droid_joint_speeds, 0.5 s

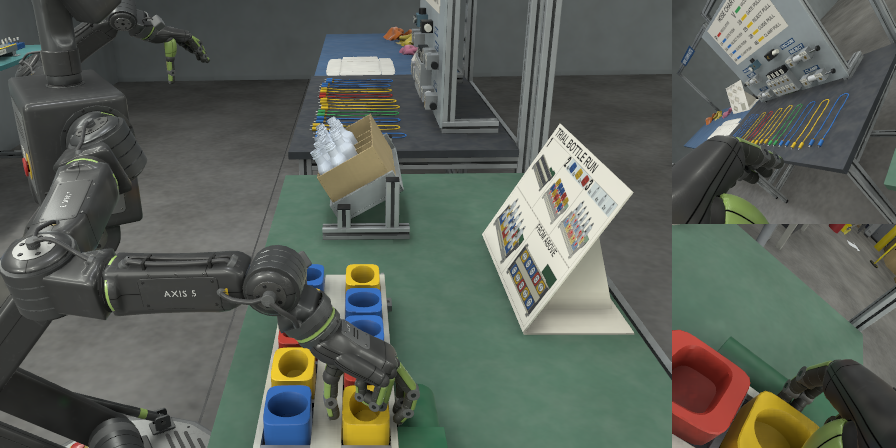R joints 112 122 -104 86 81 -57 -6, 223 -724 90, 0 -1 -100, 86 -50 0, 67, tips 15 5 125, 24 88 125, 6 88 126, -10 41 58, -22 40 52. L joints 108 95 -67 133 71 -88 52, 372 412 337, 30 11 -95, -89 -32 -32, 96, tips 15 12 123, 21 -106 124, 4 -106 125, -13 -107 122, -28 -104 102. Torso joints 354. Base. Camera -144 -1337 654, 43 81 -39, 88 -48 -2

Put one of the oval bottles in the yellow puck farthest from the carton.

[-0.04, -0.01, 0.10, 0.01, 0.01, -0.07, 0.01, 0.29, 0.000, 0.003, 0.000, 0.000, 0.000, 0.000, 0.000, 0.000, 0.000, 0.000, 0.004, 0.008, -0.001, -0.002, 0.005, 0.00, 0.00, 0.00, 0.00, 0.00, 0.00, 0.00, 0.00, 0.000, 0.000, 0.000, 0.000, 0.000, 0.000, 0.000, 0.000, 0.000, 0.000, 0.000, 0.000, 0.000, 0.000, 0.000, 0.000, 0.000, 0.000, 0.000]
